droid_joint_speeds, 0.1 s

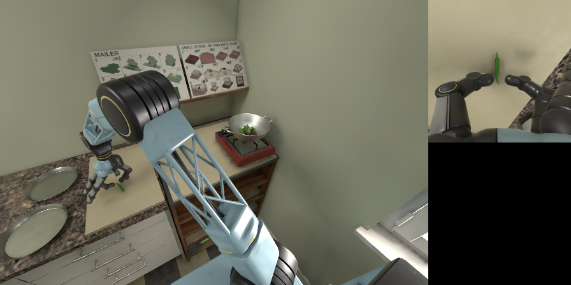R joints -29 36 0 91 5 52 -84, 680 375 59, -3 7 -100, -35 94 7, 20, tips 0 -23 158, 30 124 157, 0 20 160, -30 124 157. Torso joints 472. Camera 17 165 725, 70 -35 -63, -45 -89 0

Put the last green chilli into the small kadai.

[-0.03, 0.05, -0.06, 0.06, 0.05, -0.12, -0.01, 0.86, 0.000, 0.000, 0.000, 0.000, 0.000, 0.000, 0.000, 0.000, 0.000, 0.000, 0.000, 0.000, -0.005]
